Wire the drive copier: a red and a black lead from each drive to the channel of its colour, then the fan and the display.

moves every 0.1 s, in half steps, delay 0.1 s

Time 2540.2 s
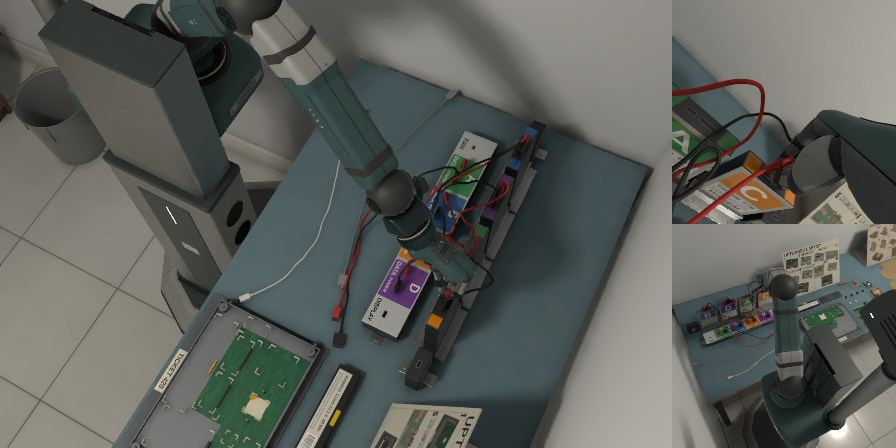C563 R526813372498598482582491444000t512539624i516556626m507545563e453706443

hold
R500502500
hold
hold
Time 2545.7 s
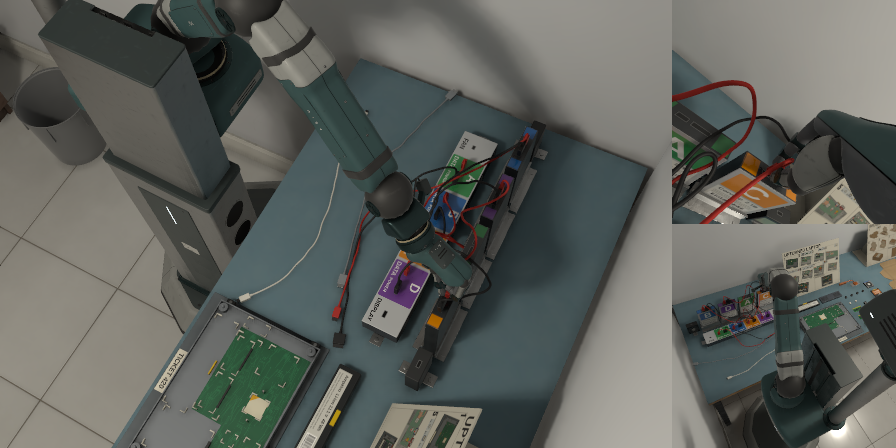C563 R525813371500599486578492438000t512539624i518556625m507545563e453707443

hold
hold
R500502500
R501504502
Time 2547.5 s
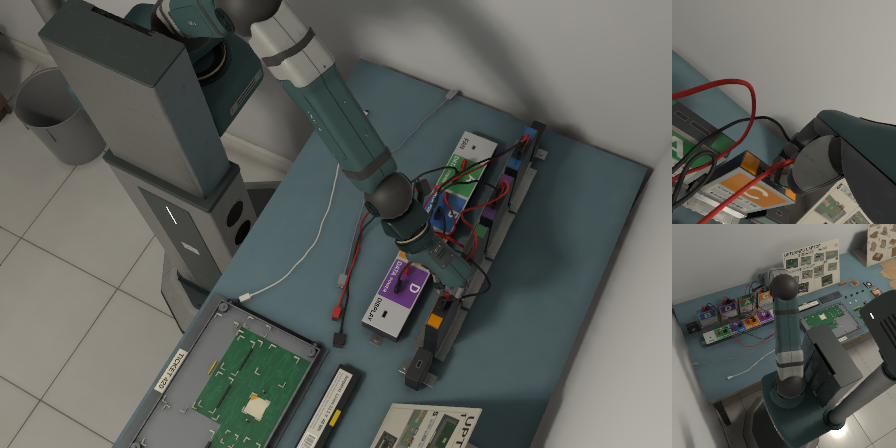C563 R525813371500599486578492438000t512540624i518556625m507545563e453707443

R500498503
hold
R500500500
R500502500
hold
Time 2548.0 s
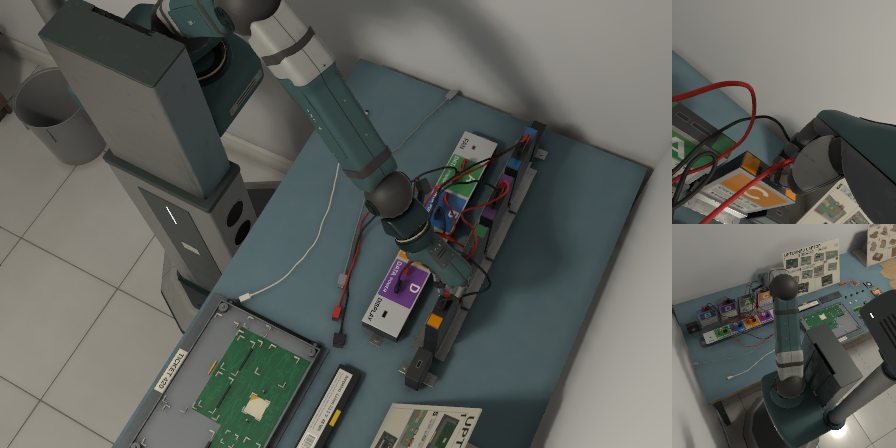C563 R525813372500599486578492438000t512540624i518556625m507545563e453706443

hold
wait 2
R501502502
hold
R500504503
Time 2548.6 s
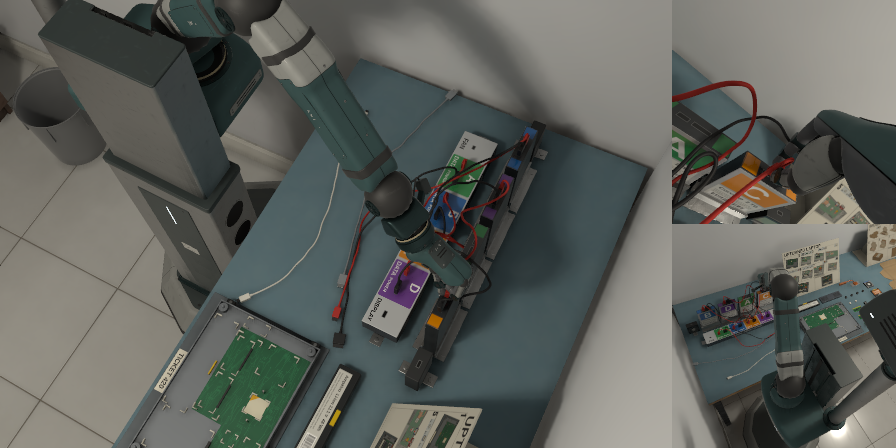C563 R525813372500599486578492438000t512540624i518556625m507545563e453707443

R498504501
hold
R499504498
hold
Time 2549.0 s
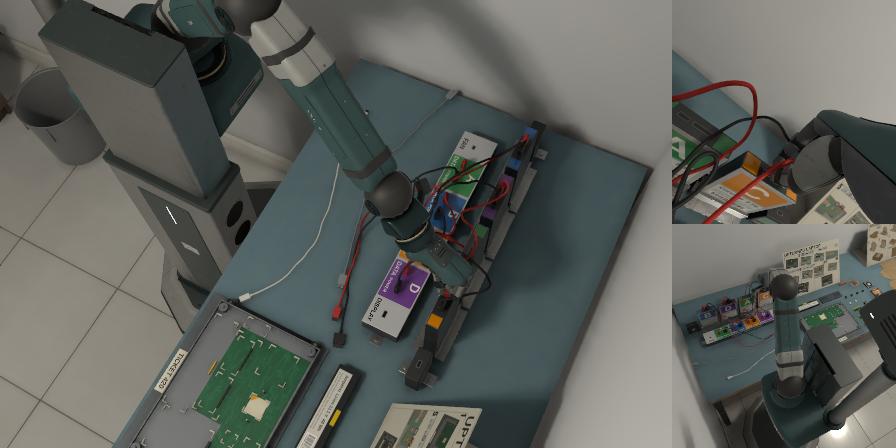C563 R525813372500599486578491438000t511540624i518556625m507545563e453707443

hold
R500506500
hold
R500506503
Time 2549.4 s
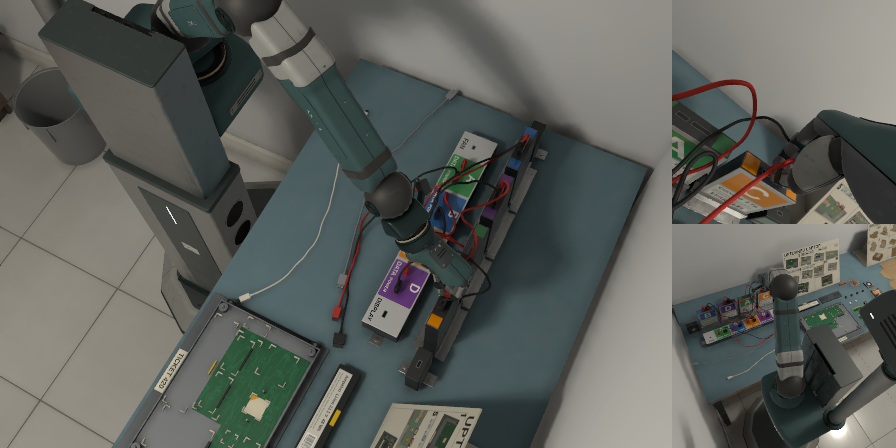C563 R525813372500599486578491438000t511540624i518556625m507545563e453707442

hold
hold
hold
R500502500
R500500500
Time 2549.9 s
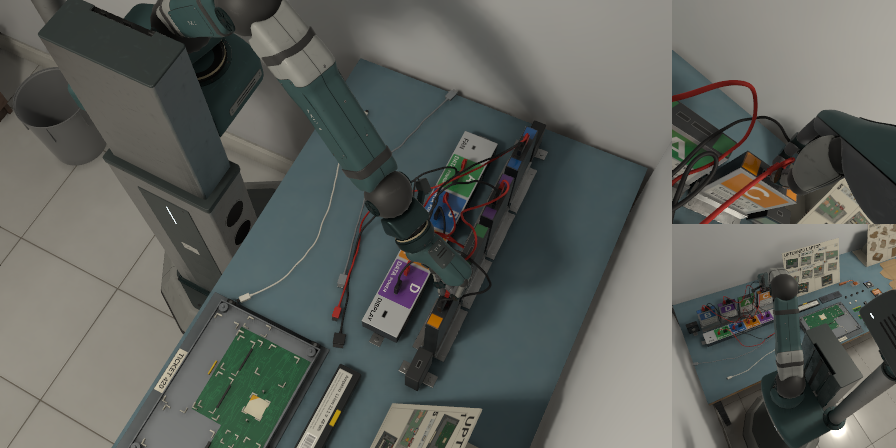C563 R525813372500599486578491438000t511540624i518556625m507545563e453707443

R499500498
R500498497
hold
R502502499
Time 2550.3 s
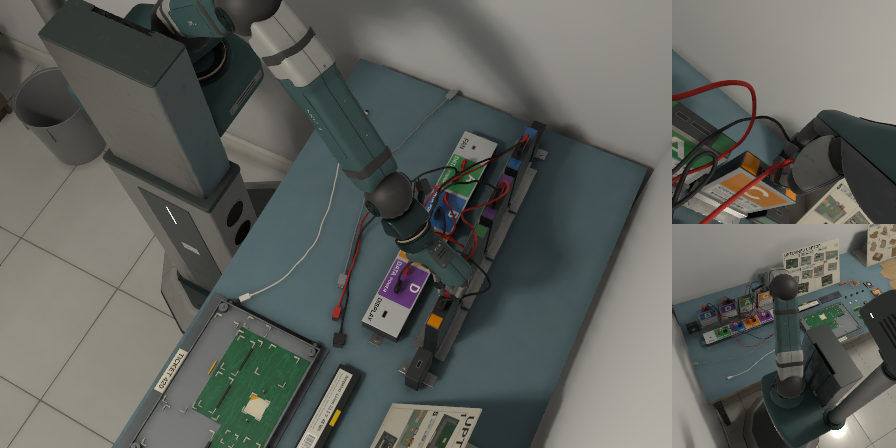C563 R525813371500599486578492438000t511540624i518556625m507545563e453707443

R500502500
hold
hold
R500502500
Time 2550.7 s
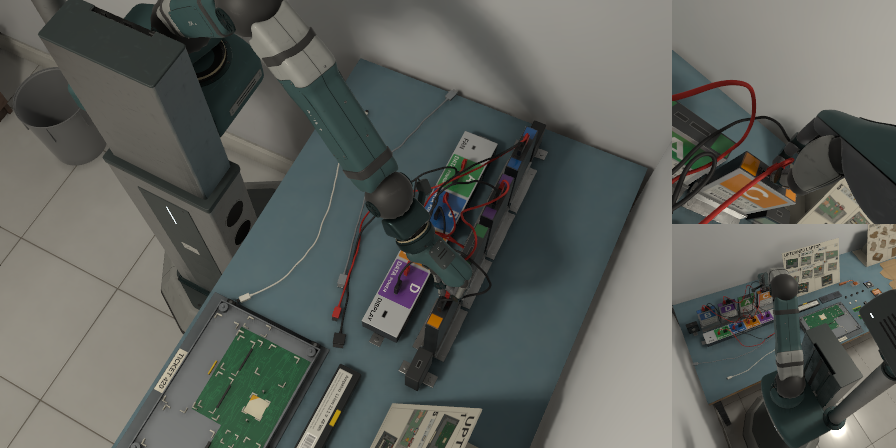C563 R525813371500599486578492438000t511540624i518556625m507545563e453707442

hold
R500502500
R500504500
hold
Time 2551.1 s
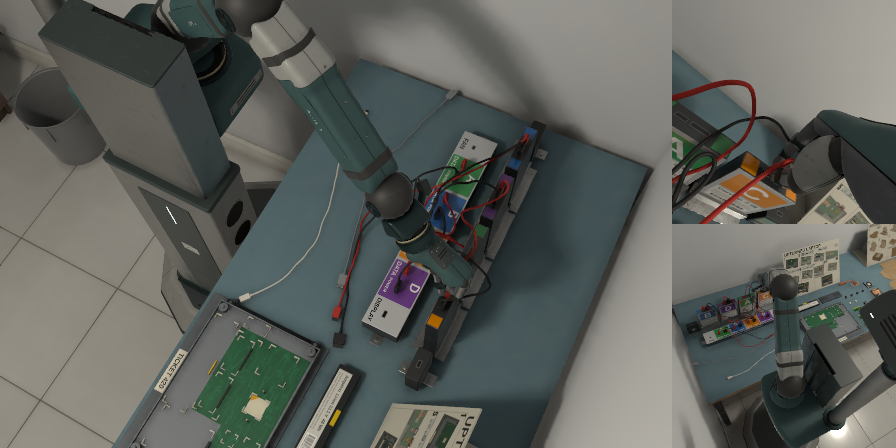C563 R525813371500599486578491438000t511540624i518556625m507545563e453707442

hold
hold
R499504498
hold
R500506500
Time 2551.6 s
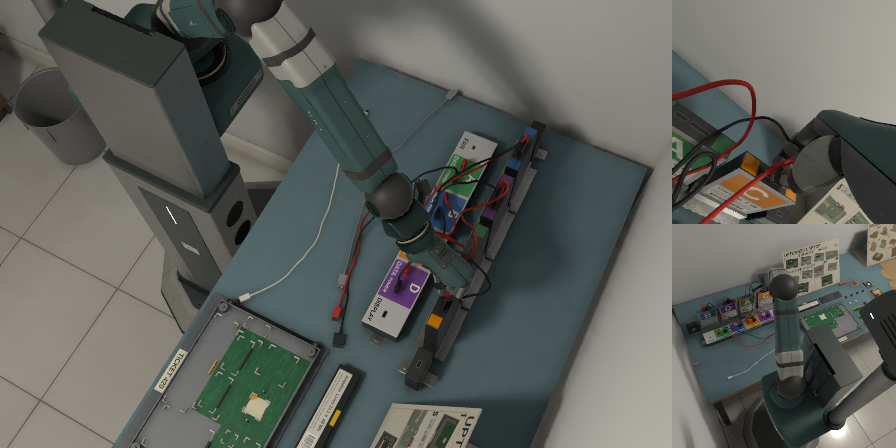C563 R525813371500599486578491438000t512540624i518556625m507545563e453707442

hold
hold
hold
R500502500
R500498500
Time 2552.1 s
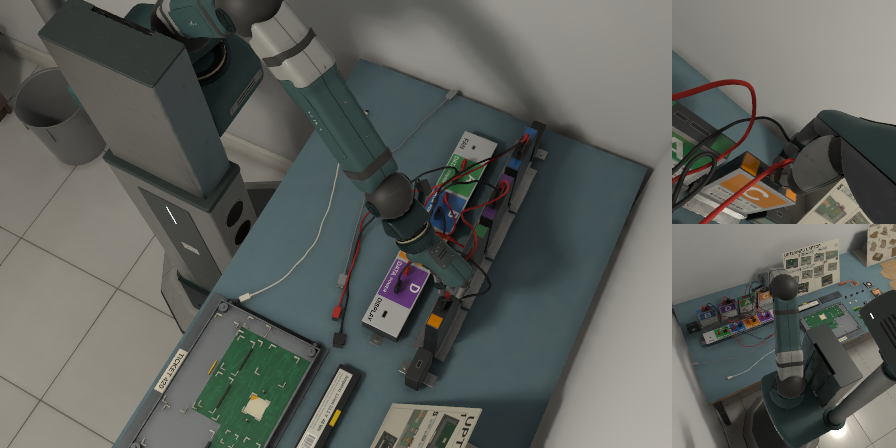C563 R525813371500599486578491438000t512540624i518556625m507545563e453707442

R497498500
R496498501
hold
hold
